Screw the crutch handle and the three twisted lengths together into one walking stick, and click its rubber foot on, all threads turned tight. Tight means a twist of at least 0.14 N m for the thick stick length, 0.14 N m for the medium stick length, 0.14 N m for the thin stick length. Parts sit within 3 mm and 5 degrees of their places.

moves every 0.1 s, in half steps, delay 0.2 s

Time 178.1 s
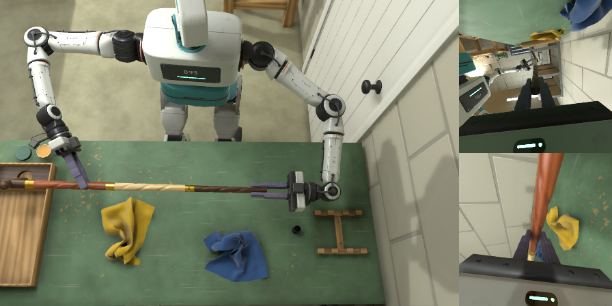C569 R394806336548531418499594534026e341783464 L530808337400498500500487401019e602797411

L501500503390498501500
L501500503390498501500
L500500500393498500500
L500500500393498500500e497510501
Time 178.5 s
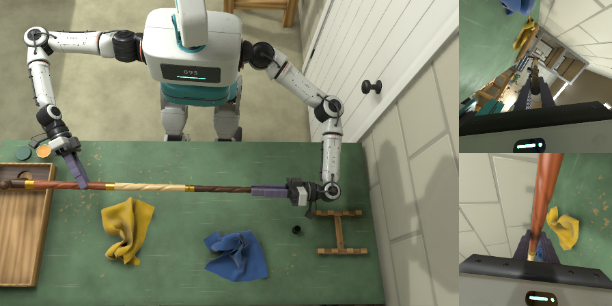C569 R394806336548531418499594534026e341783464 L530808337400498501501418442019e601800412

L500500500392498502500
L502500501390498501500
L502500501390498501500
L502500501392498502500
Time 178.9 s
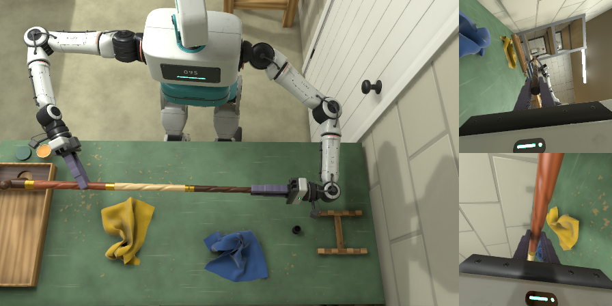C569 R394806336548531418499594534026e341783464 L530808337400498501502401510019e600803412

L500498500392498502500
L502498501392498502500e496510500
L501500503392498502500
L501500503390498501500
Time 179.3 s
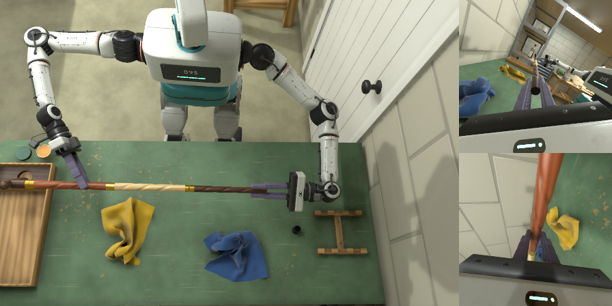C569 R394806336548530418499594534026e341783464 L530808337400498501502441580019e599807412

L500500500390498501500
L500500500392498502500
L502500501392498502500
L502498501392498502500
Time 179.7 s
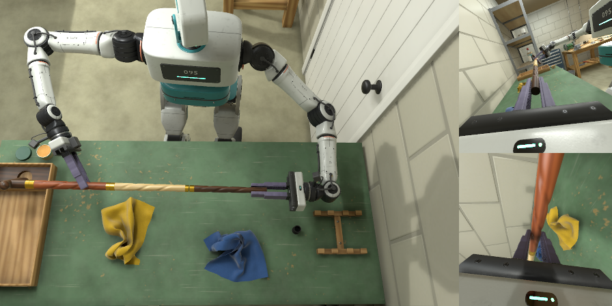C569 R394806336548531418499594534026e341783464 L530808337400498500500529596019e598810412

L502498501399498500514
L502498501438500500500
L502500501478500500500
hold
